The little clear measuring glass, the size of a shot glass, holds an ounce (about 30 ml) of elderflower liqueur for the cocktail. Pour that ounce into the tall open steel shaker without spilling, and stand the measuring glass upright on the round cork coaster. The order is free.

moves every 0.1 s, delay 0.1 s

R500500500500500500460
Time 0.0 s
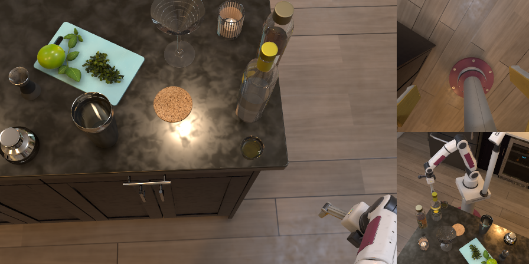C570 R602793288500600500574500433144

R496497501501499499460
R490492503503497497460
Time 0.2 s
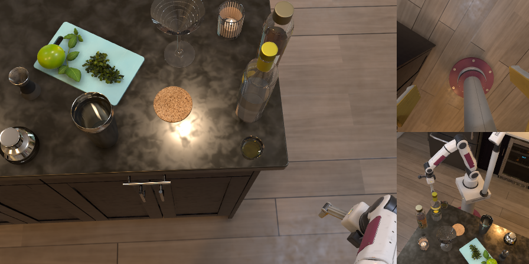C570 R602793288500600500574500433144

R480483505507495495500
R470475508510492492500
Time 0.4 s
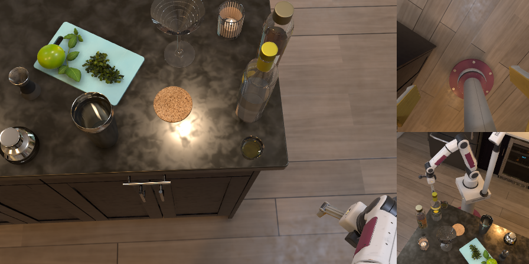C570 R600791288502600502575500434140

R462468510513490491469
R457465512514488490500
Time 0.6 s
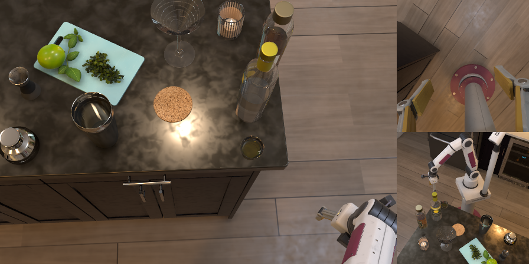C570 R594787290507599509578500438100

R456464513515487491500
R455464514516486491500
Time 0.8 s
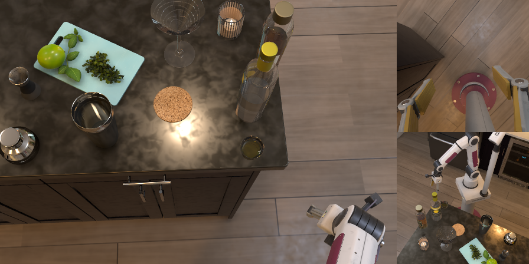C570 R586780292513598518583499444101

R456465514517486492500
R455466514517486493500
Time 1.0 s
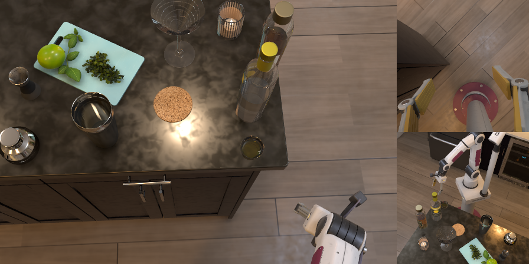C570 R579774295517594529587499451101

R455467515517486494500
R455467515517486495500
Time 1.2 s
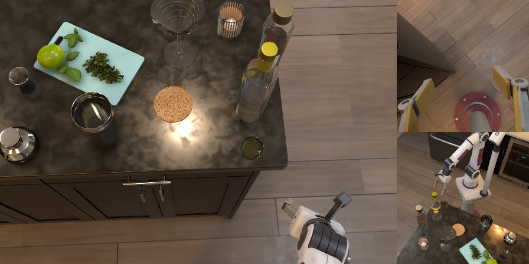C570 R571768297519590540591499459101

R456468515517486495500
R455468516517485496500
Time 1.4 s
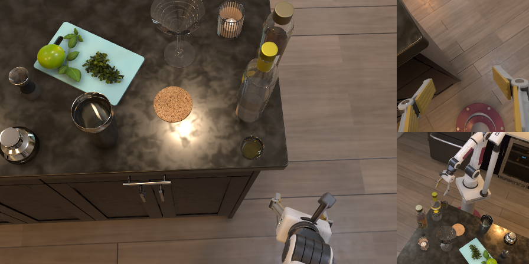C570 R563762300519584550594499466101

R455469517518485497500
R454469517518485498500
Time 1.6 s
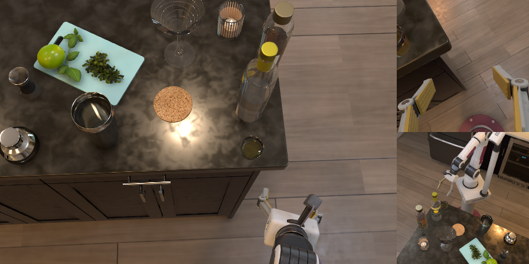C570 R555756303516578560597499475101

R455470516518486498500
R455471516517487499500
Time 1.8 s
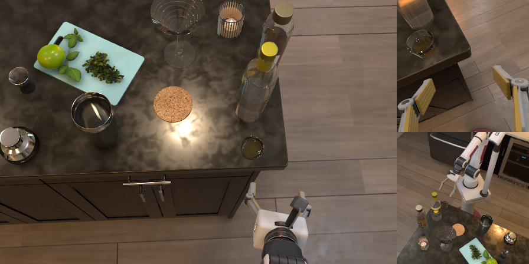C570 R547751306512571570599500483101

R461476514515488499500
R469482512512491500500
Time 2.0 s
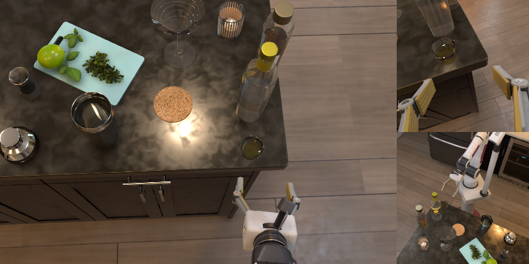C570 R540746309507563577600500491101

R480489507508494500500
R489494504
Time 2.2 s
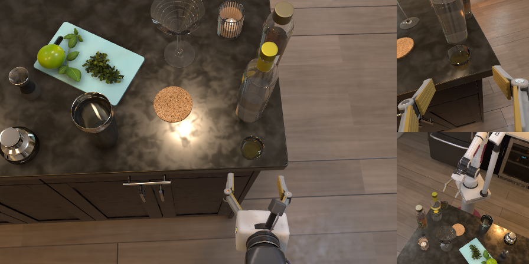C570 R535743311504558582600499496101

R495498501
hold
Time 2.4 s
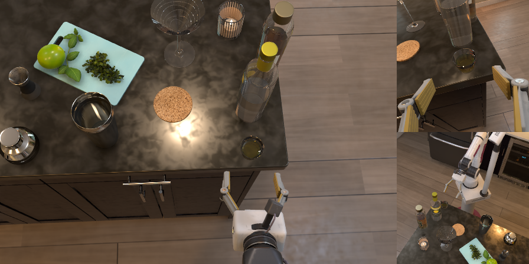C570 R534742311502556583600499498101

hold
R499501501
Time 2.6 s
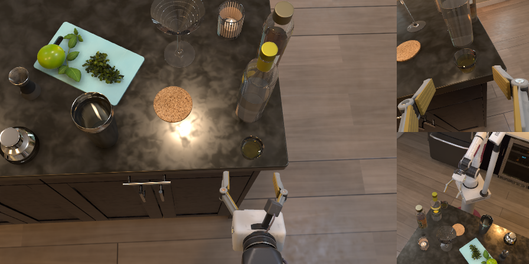C570 R534742311502556583600500498101

R501505506
R503511513500501500500
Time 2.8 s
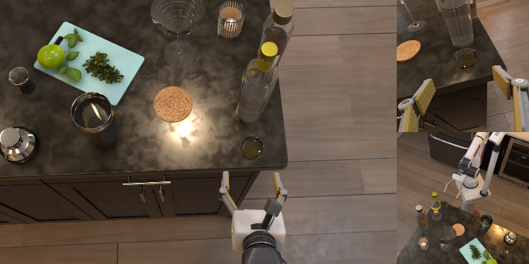C570 R533742312502556583600500498101

R505519524501501500500
R506525531502502500500
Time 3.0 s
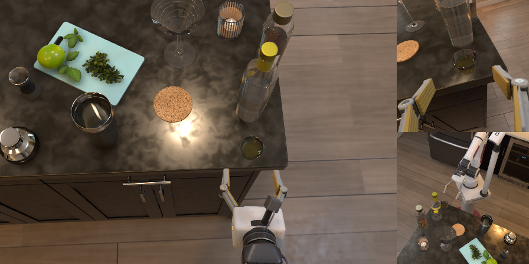C570 R534744314502556583600500497101

R505527534
R504525531502501500500
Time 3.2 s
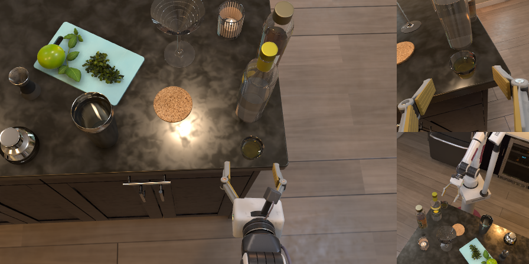C570 R535749320503555584600500497101

R502519525
R501513518502500500500
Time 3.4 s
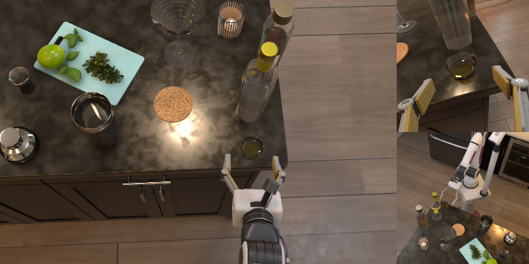C570 R536753326503554584600500496101

R500506510
hold
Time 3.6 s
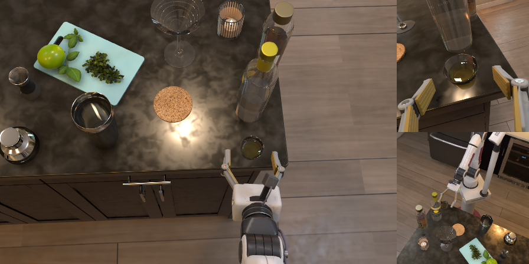C570 R536755329503553584600500496101

hold
R500500500500500500460
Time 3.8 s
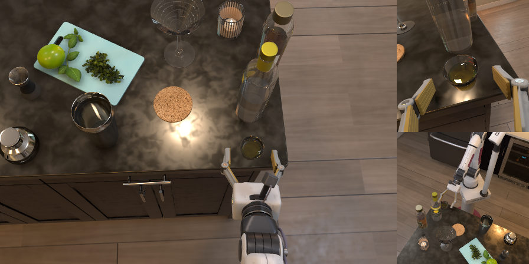C570 R536756329503553585600500496101

R500500500500500500460
R500500500500500500460
R500500500500500500460
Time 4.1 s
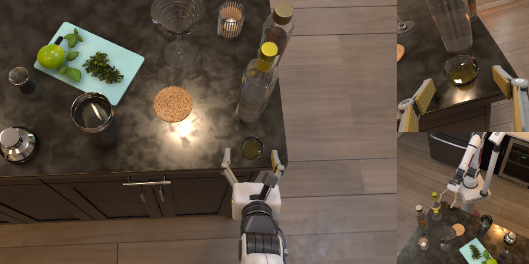C570 R536756329503553585600500496097

R500500500500500500460
R500500500500500500460
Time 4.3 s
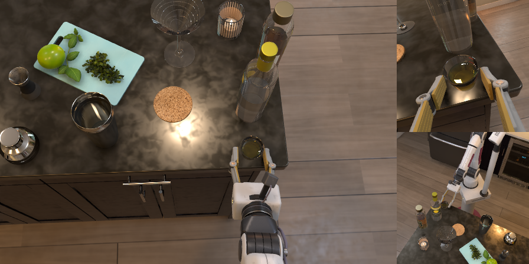C570 R536756329503553585600500496061

R500500500500500500460
R500500500500500500490
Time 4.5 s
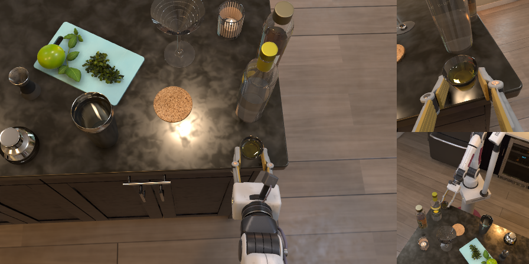C570 R536756329503553585600500496052

R500500500500500500490
R500500500500500500490
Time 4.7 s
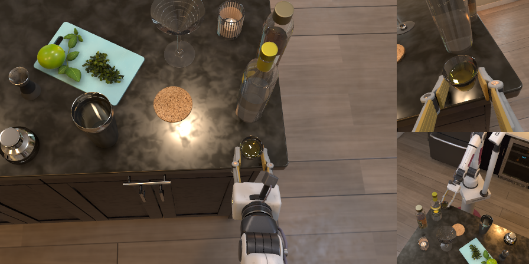C570 R536756329503553585600500496051

hold
hold
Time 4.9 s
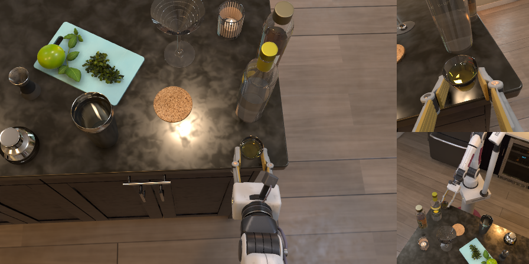C570 R536756329503553585600500496051

hold
hold
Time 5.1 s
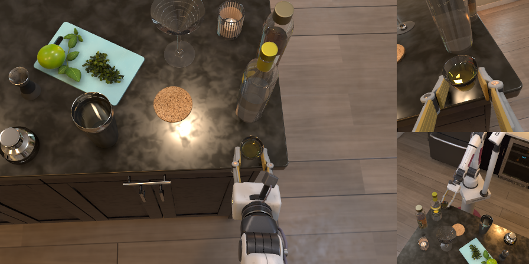C570 R536756329503553585600500496051

hold
hold
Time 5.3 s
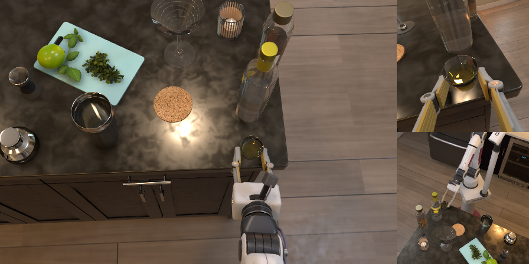C570 R536756329503553585600500496051

hold
R500493500
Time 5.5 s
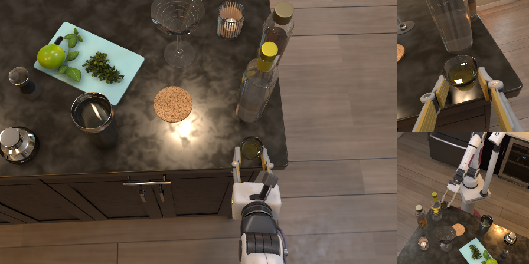C570 R536756329503553585600500496051

R498484500
R494471501500499500500
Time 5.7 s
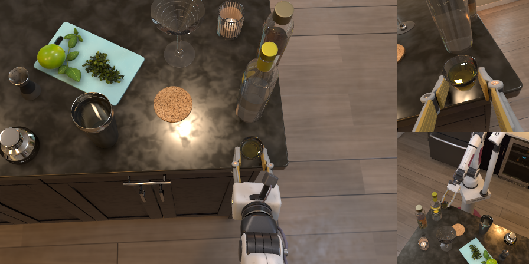C570 R536755329503553585600500496051

R488463503500497500500
R478454505500494500500
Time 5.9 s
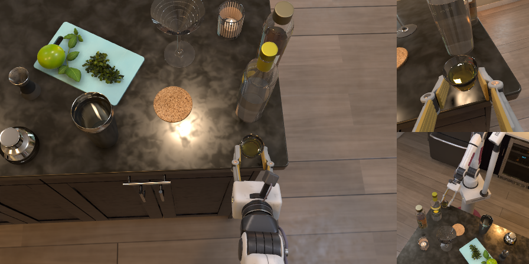C570 R535751329503553585600500496051

R468450507500492500500
R458449509500490500500
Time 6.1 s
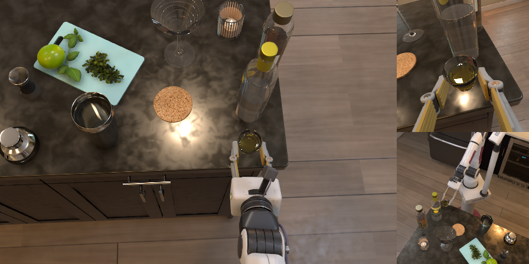C570 R532743330501553585600500499051

R451451511501489501500
R446455512501488501500
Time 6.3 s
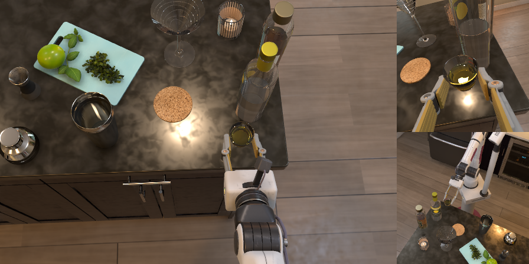C570 R526734332496554584600500505051

R442459512501488501500
R439464512500487500500
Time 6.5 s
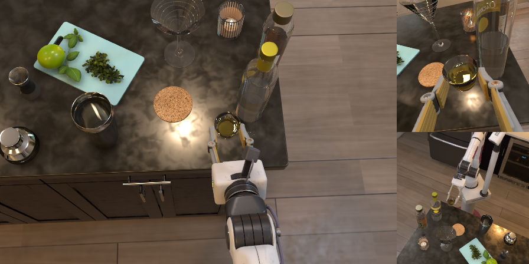C570 R517726334491553584599500511051

R438467512500487500500
R437471513500487501500
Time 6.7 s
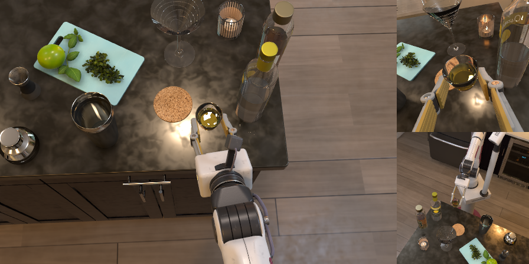C570 R507719336485553583598500518051

R436473514501487501500
R435478514501487501500
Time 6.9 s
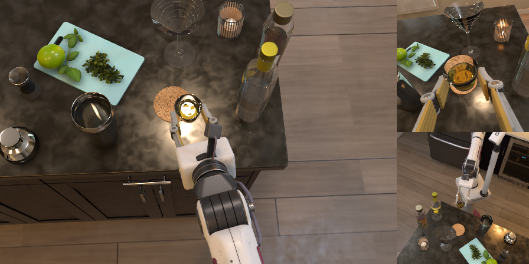C570 R496713339479554582597500525051

R436482513501488501500
R442488512501490501500
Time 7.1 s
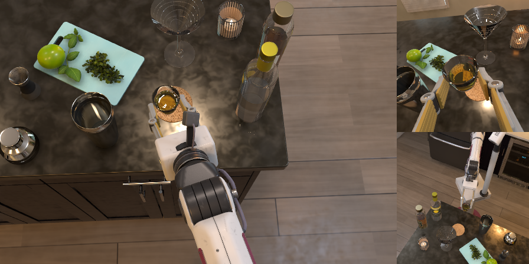C570 R485709342473554580595500533051

R451493511500492501500
R463497508500494501500
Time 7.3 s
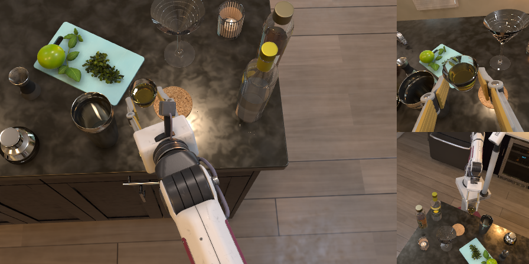C570 R475706344468553578592500539051

R474500506500495501500
R486500503
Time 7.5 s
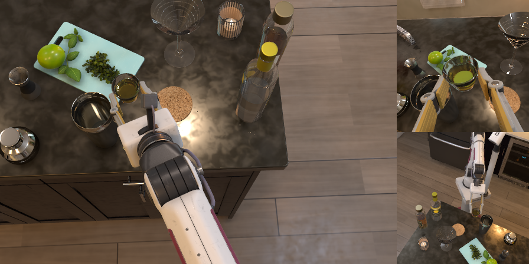C570 R467705346464554577591500542051

hold
hold
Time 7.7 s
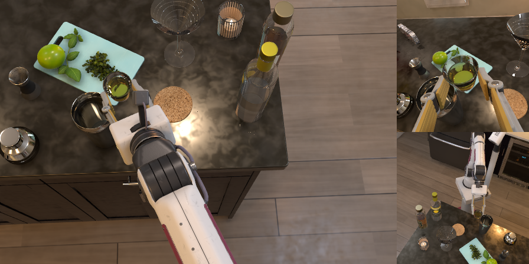C570 R464706347462553576590500544051

hold
hold
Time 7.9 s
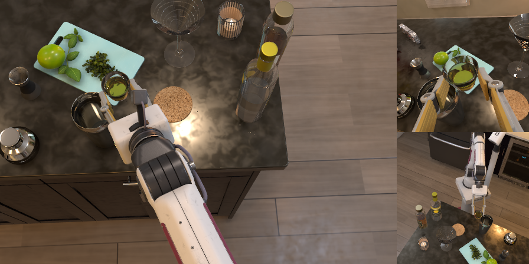C570 R464706347462553576590501544051

hold
hold
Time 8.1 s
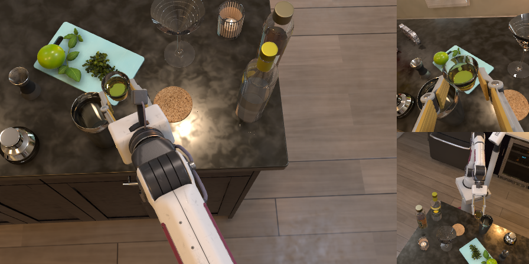C570 R464706347462553576590501544051

hold
R500500499500500499500
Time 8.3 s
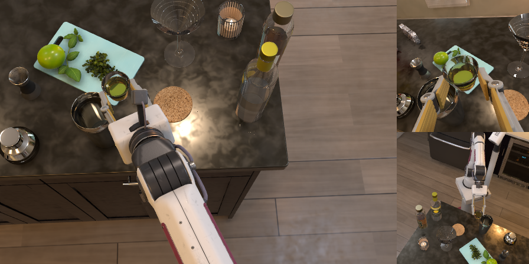C570 R464706347462553576590501544051

R498501498496498496500
R496502496492497492500
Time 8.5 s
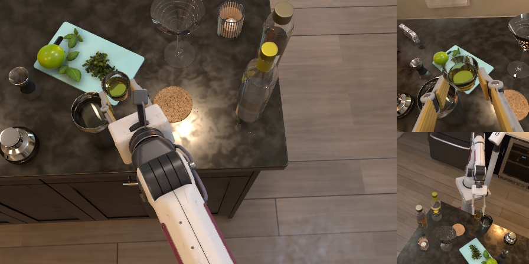C570 R464706347462553576590500544051

R492504494489493488500
R489505491490491485500
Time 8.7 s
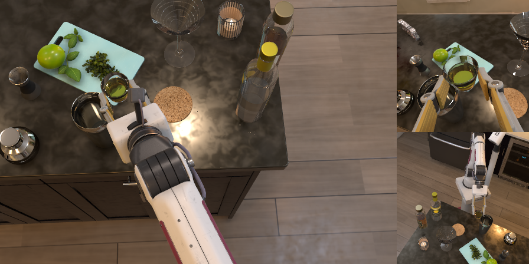C570 R463706346463558573589499546051

R487506490493487484500
R487506490496486484500
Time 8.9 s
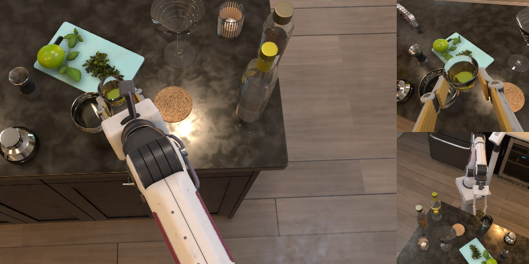C570 R461707345465566567586494551051

R489505492499484484500
R492505494502483485500
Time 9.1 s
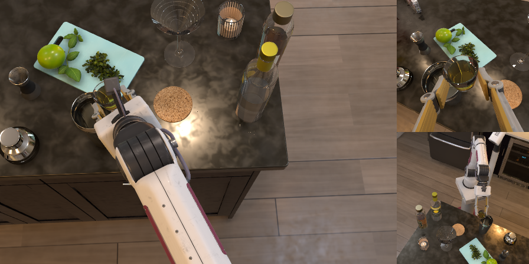C570 R459708343466571562580488558051

R495503499505483486500
R497502503506483487500
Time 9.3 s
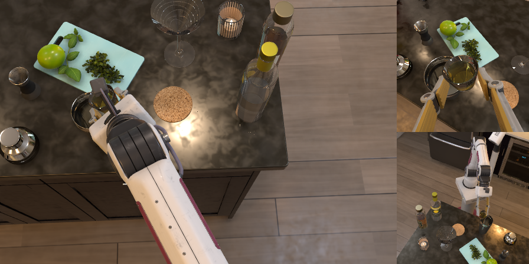C570 R457709342467574558572480566051

R498500506507483487500
R498499507507483487500
